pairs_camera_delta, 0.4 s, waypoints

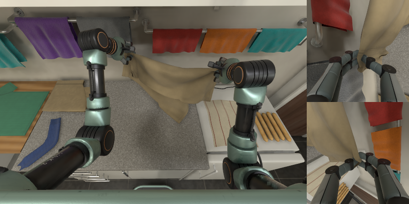R 273 -136 585, 6 -27 96, 27 -92 -27, 0, tips 0 -6 144, 12 7 146, -12 6 147. L -106 -233 652, 35 -17 92, -14 96 23, 1, tips 0 15 144, 12 -2 146, -12 -3 146. Base. Head 0 54. Camera 909, 0 -58 -81

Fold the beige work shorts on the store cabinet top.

R: position x=+40 y=-46 z=+16 rotation rx=+0.3 ry=+5.4 rz=-6.5 thumb thumb_x=+0 thumb_y=+28 thumb_z=-19 index index_x=+0 index_y=-21 index_z=-11 middle middle_x=+0 middle_y=-25 middle_z=-14 | L: position x=+27 y=-8 z=-11 rotation rx=-1.0 ry=+2.9 rz=-6.5 grip=-1 thumb thumb_x=+0 thumb_y=-27 thumb_z=-15 index index_x=+0 index_y=+23 index_z=-14 middle middle_x=+0 middle_y=+22 middle_z=-14 | base forward=+0 left=+0 turn_left=+0.0
